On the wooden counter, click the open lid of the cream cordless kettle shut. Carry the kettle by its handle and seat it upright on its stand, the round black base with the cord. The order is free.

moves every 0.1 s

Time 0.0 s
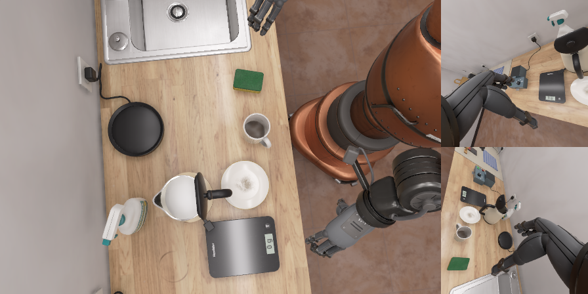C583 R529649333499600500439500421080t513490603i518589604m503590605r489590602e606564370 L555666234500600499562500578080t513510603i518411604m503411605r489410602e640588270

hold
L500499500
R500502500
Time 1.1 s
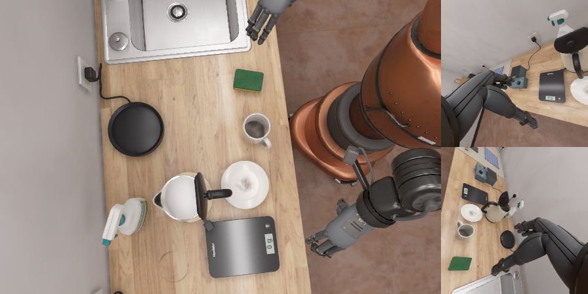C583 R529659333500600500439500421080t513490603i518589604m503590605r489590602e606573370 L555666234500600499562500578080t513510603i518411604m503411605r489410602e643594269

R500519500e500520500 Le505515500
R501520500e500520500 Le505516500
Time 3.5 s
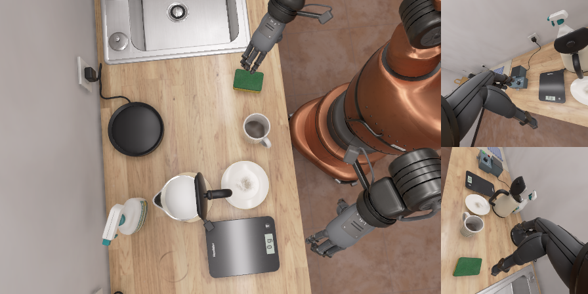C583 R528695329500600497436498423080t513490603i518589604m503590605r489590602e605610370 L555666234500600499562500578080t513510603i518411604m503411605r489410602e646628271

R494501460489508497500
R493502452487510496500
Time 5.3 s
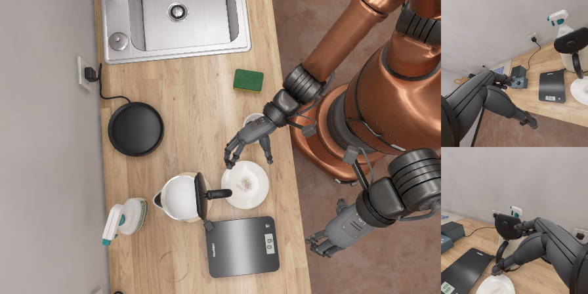C583 R521698264497565424402484489080t513490603i518589604m503590605r489590602e583618343 L555666234500600499562500578080t513510603i518411604m503411605r489410602e646628271

R498502478487511496500e521503440
R498502478486512496500e534509424
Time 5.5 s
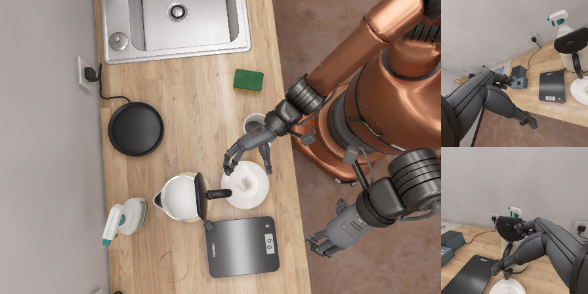C583 R520698259493558419401487499080t513490603i518589604m503590605r489590602e587619331 L555666234500600499562500578080t513510603i518411604m503411605r489410602e646628271

R499501479486511496500e545518416
R499499481488509497500e550529418
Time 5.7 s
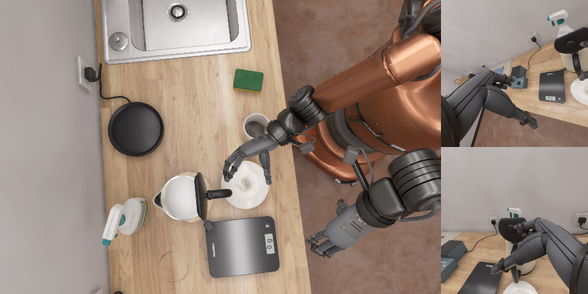C583 R520698254488550414401491508080t513490603i518589604m503590605r489590602e597622313 L555666234500600499562500578080t513510603i518411604m503411605r489410602e646628271

R498499483490509497500e552543423
R498499485490509497500e553558429
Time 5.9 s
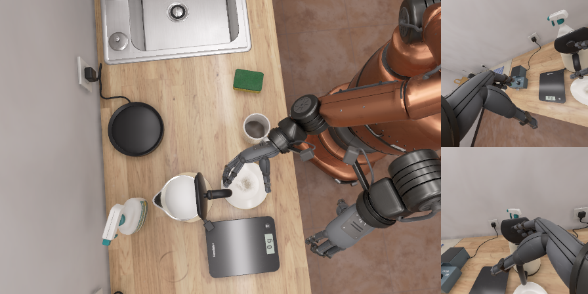C583 R520698251484545412401494515080t513490603i518589604m503590605r489590602e608631296 L555666234500600499562500578080t513510603i518411604m503411605r489410602e646628271

R499499485490508498500e551572438
R499500485490508498500e545582450
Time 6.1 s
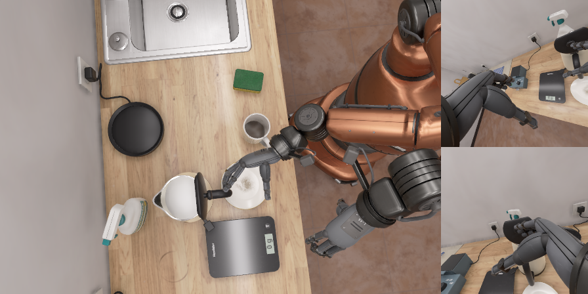C583 R519698248480539410402496520080t513490603i518589604m503590605r489590602e619646283 L555666234500600499562500578080t513510603i518411604m503411605r489410602e646628271

R499501483489508497500e536586464
R499502480487510496500e529585477
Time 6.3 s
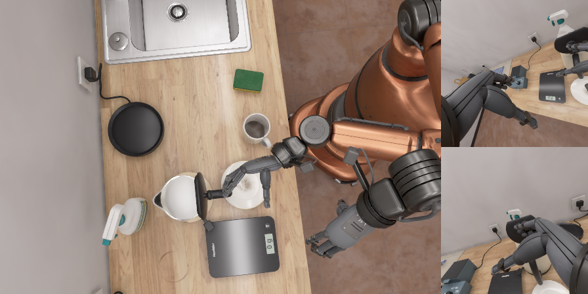C583 R519698243475532409404501527080t513490603i518589604m503590605r489590602e627664275 L555666234500600499562500578080t513510603i518411604m503411605r489410602e646628271

R499504478486511495500e521567489
R499503477486511495500e515545496
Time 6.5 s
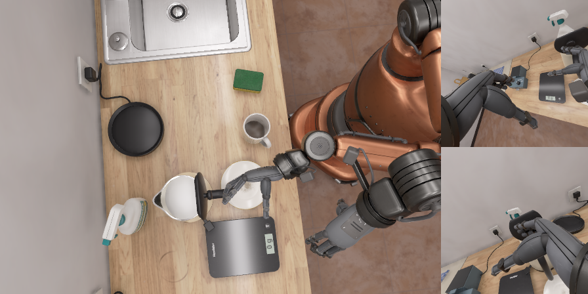C583 R519698238468524408406507534080t513490603i518589604m503590605r489590602e632679272 L555666234500600499562500578080t513510603i518411604m503411605r489410602e646628271

R499502479487511496500e510523499 Le500499500
R499502484489509497500e505510500
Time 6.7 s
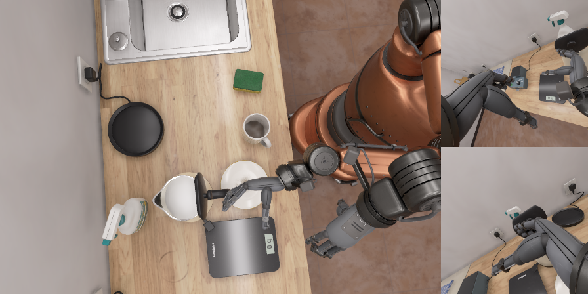C583 R518699234462516409409513540080t513490603i518589604m503590605r489590602e635684272 L555666234500600499562500578080t513510603i518411604m503411605r489410602e646626271

R499503490493506498500
hold
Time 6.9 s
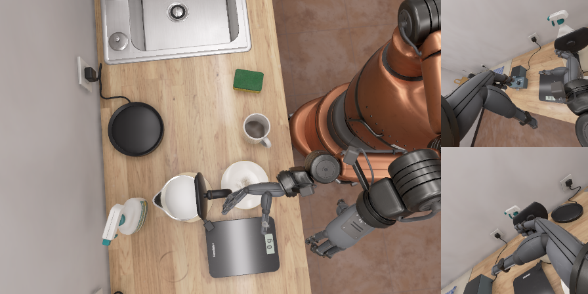C583 R518698232459513410411516543080t513490603i518589604m503590605r489590602e635685272 L555666234500600499562500578080t513510603i518411604m503411605r489410602e646627271

hold
hold
hold
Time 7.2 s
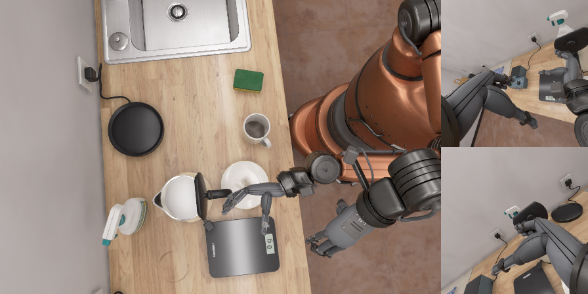C583 R518698232459513410411516543080t513490603i518589604m503590605r489590602e635685272 L555666234500600499562500578080t513510603i518411604m503411605r489410602e646627271

R486500499
R472500498
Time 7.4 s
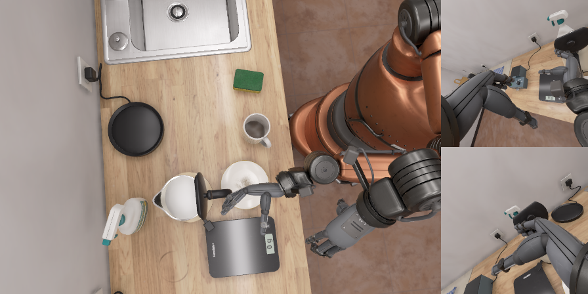C583 R516698232459513410411516543080t513490603i518589604m503590605r489590602e633685272 L555666234500600499562500578080t513510603i518411604m503411605r489410602e646627271

R461500497
R456499497
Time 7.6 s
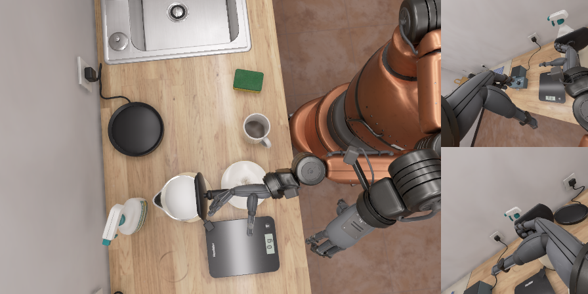C583 R507699231459513410411516543080t513490603i518589604m503590605r489590602e625685272 L555666234500600499562500578080t513510603i518411604m503411605r489410602e646627271

R455499497
R456499497
